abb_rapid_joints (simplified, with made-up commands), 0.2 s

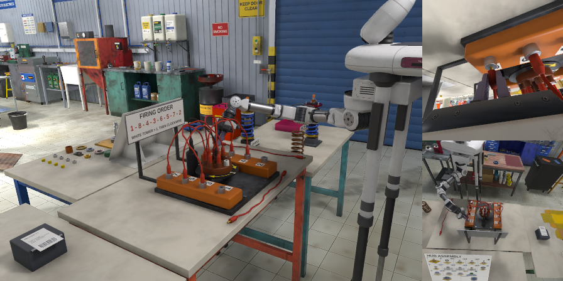R joints 27 78 -73 80 99 -74 -43, 824 254 117, 0 62 -79, -100 -3 -2, 16. Torso joints 620. Base. Camera -291 1429 662, 67 -68 -31, -72 -69 -4
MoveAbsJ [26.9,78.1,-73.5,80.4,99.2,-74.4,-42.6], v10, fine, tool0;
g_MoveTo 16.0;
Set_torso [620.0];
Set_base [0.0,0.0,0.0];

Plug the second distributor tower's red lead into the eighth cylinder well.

MoveAbsJ [26.9,78.0,-73.6,80.2,99.2,-74.5,-42.4], v10, fine, tool0;
g_MoveTo 0.0;
Set_base [-0.1,0.1,0.0];
